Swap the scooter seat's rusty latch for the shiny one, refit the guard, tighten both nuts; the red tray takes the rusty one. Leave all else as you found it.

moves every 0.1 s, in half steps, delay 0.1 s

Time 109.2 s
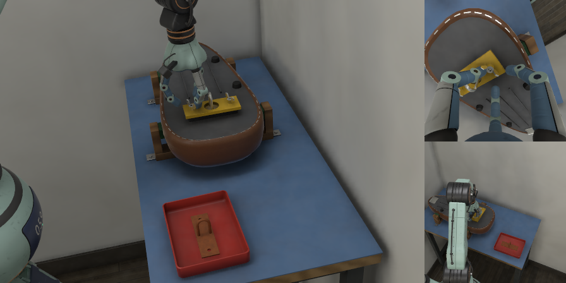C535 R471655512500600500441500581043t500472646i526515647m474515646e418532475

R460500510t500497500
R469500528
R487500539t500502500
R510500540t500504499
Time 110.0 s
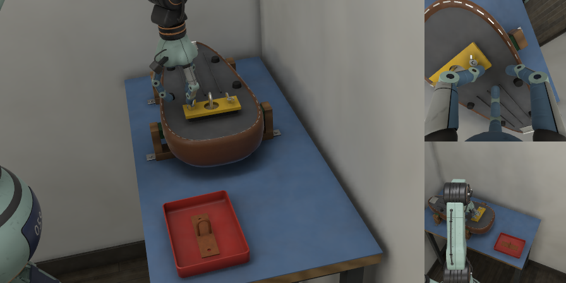C535 R470655520500600500441500581043t500473646i526515647m474515646e420534479

R515500460
R491500458t500496501
R487502467
R499502478t500495501
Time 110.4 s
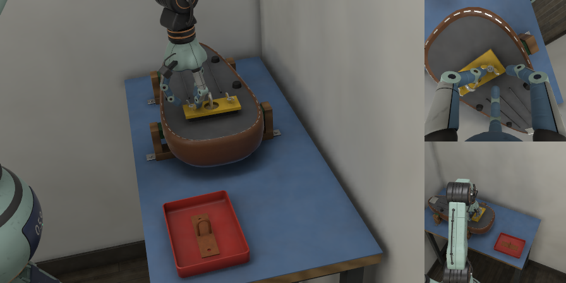C535 R472655512500600500441500581043t500472646i526515647m474515646e419533475

R508502488t500497501
R508502494t500499501
R507500497t500501500
hold
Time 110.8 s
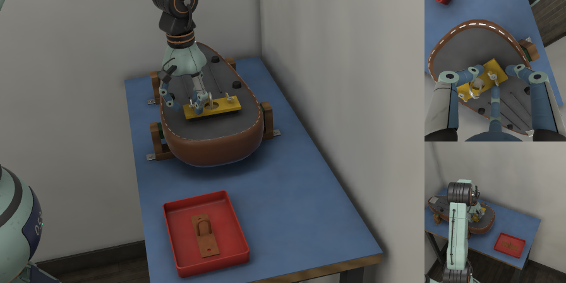C535 R473656510500600500441500581045t500469647i526515647m474515646e420533474

hold
hold
R500500500500466500500t500502500i497498499m502499500
R500500500500436500500t500506498i493496497m506496498
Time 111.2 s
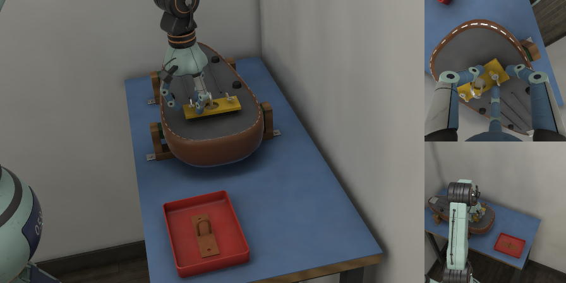C535 R473655510500600500434500575044t500470647i525515647m474515646e420533474

R500500500500452500500t500510500i491494500m508495500
R500500500500484500500t500511501i491495501m509494501
Rt500510501i492495501m508495501
Rt500499499i500500499m501499499
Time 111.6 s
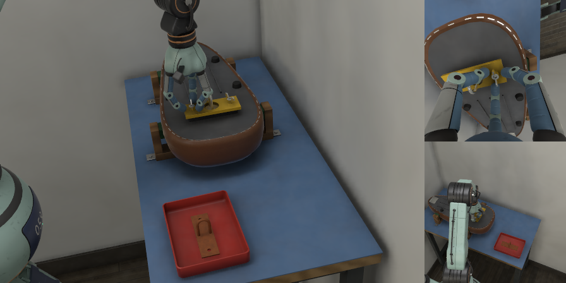C535 R473655510500600500419500559022t500482647i515509647m481510648e420533474

Rt500499498i498499497m505498496
Rt500502496i495497495m509496494
hold
Rt500505498i494496497m510495495
